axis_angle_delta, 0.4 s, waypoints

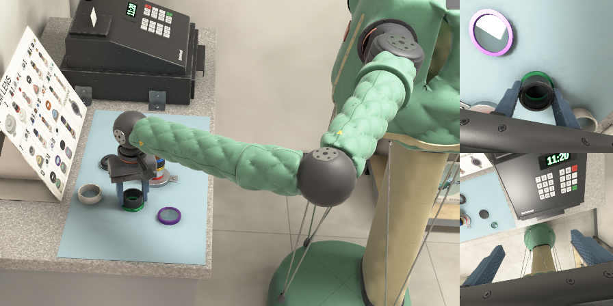R 637 -88 471, 0 0 -100, 0 -100 0, 110. L 703 494 24, 0 0 -100, 94 35 0, 49. Camera 501 1866 1214, -2 -80 -60, -100 -4 8

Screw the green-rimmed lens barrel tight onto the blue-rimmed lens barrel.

right position: 0.0 0.0 0.0; rotation: 0.75 -0.66 -0.01 0.1
left position: 0.0 0.0 0.6; rotation: 0.34 -0.94 0.04 0.5; gripper: 4.5
